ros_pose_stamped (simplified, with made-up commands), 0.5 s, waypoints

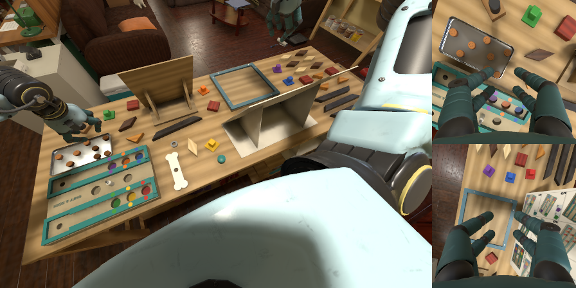R 544 -531 292, 6 -34 -94, -98 -17 0, 32, tips 19 -24 131, 19 24 131, -19 24 131, -19 -24 131. L 567 230 144, 27 11 -96, 37 -93 0, 32, tips 19 24 132, 19 -24 131, -19 -24 131, -19 24 131. Base. Camera 112 -31 557, 42 -23 -88, -47 -88 0
right_pose: {position: {x: 0.5436, y: -0.5312, z: 0.2917}, orientation: {x: 0.754, y: -0.633, z: 0.135, w: 0.111}}
right_gripper: {position: 0.0324}
right_thumb: {thumb_x: 0.0186, thumb_y: -0.0245, thumb_z: 0.1311}
right_index: {index_x: 0.0186, index_y: 0.0241, index_z: 0.1310}
right_middle: {middle_x: -0.0186, middle_y: 0.0241, middle_z: 0.1310}
right_ring: {ring_x: -0.0186, ring_y: -0.0241, ring_z: 0.1310}
left_pose: {position: {x: 0.5669, y: 0.2301, z: 0.1438}, orientation: {x: -0.972, y: -0.184, z: -0.146, w: 0.028}}
left_gripper: {position: 0.0315}
left_thumb: {thumb_x: 0.0186, thumb_y: 0.0240, thumb_z: 0.1315}
left_index: {index_x: 0.0186, index_y: -0.0237, index_z: 0.1313}
left_middle: {middle_x: -0.0186, middle_y: -0.0237, middle_z: 0.1313}
left_ring: {ring_x: -0.0186, ring_y: 0.0237, ring_z: 0.1313}
base: {forward: 0.0000, left: 0.0000, turn_left: 0.000}

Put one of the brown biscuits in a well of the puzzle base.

right_pose: {position: {x: 0.5437, y: -0.5312, z: 0.2916}, orientation: {x: 0.754, y: -0.633, z: 0.134, w: 0.111}}
right_gripper: {position: 0.0328}
right_thumb: {thumb_x: 0.0186, thumb_y: -0.0250, thumb_z: 0.1309}
right_index: {index_x: 0.0186, index_y: 0.0244, index_z: 0.1311}
right_middle: {middle_x: -0.0186, middle_y: 0.0244, middle_z: 0.1311}
right_ring: {ring_x: -0.0186, ring_y: -0.0244, ring_z: 0.1311}
left_pose: {position: {x: 0.6096, y: 0.2987, z: 0.0494}, orientation: {x: -0.943, y: -0.253, z: -0.207, w: 0.056}}
left_gripper: {position: 0.0318}
left_thumb: {thumb_x: 0.0185, thumb_y: 0.0242, thumb_z: 0.1316}
left_index: {index_x: 0.0186, index_y: -0.0240, index_z: 0.1313}
left_middle: {middle_x: -0.0186, middle_y: -0.0240, middle_z: 0.1313}
left_ring: {ring_x: -0.0186, ring_y: 0.0240, ring_z: 0.1313}
base: {forward: 0.0000, left: -0.0001, turn_left: 0.000}
